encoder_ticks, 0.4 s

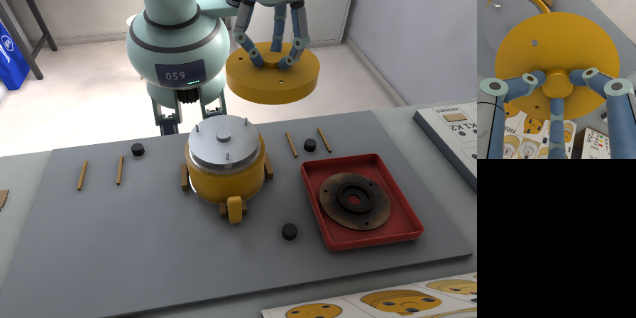R joints -21 15 95 -3 61 -72, 449 173 268, 1 1 -100, -8 100 1, 32, tips 0 -23 146, 22 13 146, -20 12 146. Torso joints 273. Base. Camera 881 52 518, -66 9 -74, 16 99 -2
1808,2220,3133,2016,2745,1225,32,0,-23,146,22,13,146,-20,12,146,273,0,0,2048

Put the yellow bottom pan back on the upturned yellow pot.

1915,2226,3163,2028,2708,1114,17,0,-9,140,3,1,137,-3,2,137,273,0,0,2048
